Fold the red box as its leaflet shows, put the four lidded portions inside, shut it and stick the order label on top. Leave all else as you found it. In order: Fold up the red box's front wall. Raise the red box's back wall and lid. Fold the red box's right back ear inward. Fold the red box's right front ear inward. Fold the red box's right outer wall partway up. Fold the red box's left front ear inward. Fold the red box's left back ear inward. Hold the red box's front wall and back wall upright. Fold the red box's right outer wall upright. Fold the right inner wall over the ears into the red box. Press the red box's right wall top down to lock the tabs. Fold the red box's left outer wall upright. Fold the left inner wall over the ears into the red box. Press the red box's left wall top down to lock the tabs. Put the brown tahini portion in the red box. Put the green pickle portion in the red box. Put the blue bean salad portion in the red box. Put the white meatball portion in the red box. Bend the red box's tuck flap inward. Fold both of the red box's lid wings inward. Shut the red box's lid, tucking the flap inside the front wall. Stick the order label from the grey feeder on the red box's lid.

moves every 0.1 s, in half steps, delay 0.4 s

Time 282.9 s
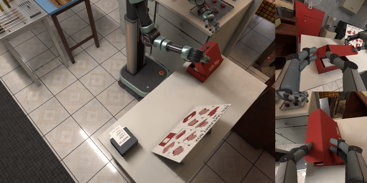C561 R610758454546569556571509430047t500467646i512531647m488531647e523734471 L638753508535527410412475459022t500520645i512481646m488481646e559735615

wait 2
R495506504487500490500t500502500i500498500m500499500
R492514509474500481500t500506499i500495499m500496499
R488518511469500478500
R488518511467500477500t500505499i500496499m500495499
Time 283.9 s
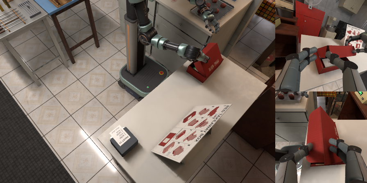C561 R610760455553571546571492430041t500470645i512528646m488531646e519737477 L638754507535527410412475459022t500520645i512481646m488481646e559735614

R491522506470502472500t500504499i500497500m500495499
R491522506472502473500
R491524506474500474500m500496500
R491526506477500476500t500503500m500496500
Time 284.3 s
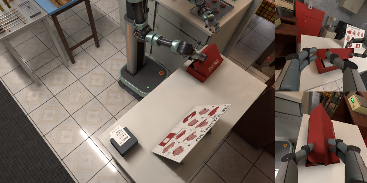C561 R608764457565570531568466435036t500473645i512525646m488528646e510740488 L638754508535527410412475459022t500520645i512481646m488481646e559735614

R490528505481500481500i500499500m500496500 L498500499
R489530507487502487500m500495499
R490530508489502491500i500498500
R490530508493500493500t500503500m500494499
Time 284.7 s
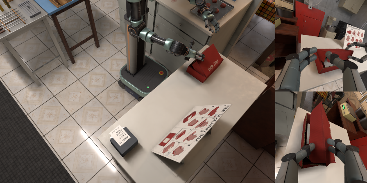C561 R607768458577561518558442443031t500476644i512523646m488526646e501742498 L638754508535527410412475459022t500520645i512481646m488481646e560736614

R493524507504500505500
R495516504517500518500
R501506503525498525500
R501504503528496527500t500503499i500499500m500492499
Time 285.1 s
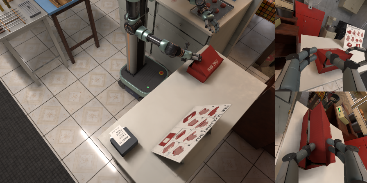C561 R605774459584554511551431450031t500476645i512522646m488526646e496741504 L638754508535527410412476459022t500520645i512481646m488481646e559736614

R501500503528496527500t500503499i500498500
R501498503528496527500
R499498502528496527500m500495499
R499500502528496527500
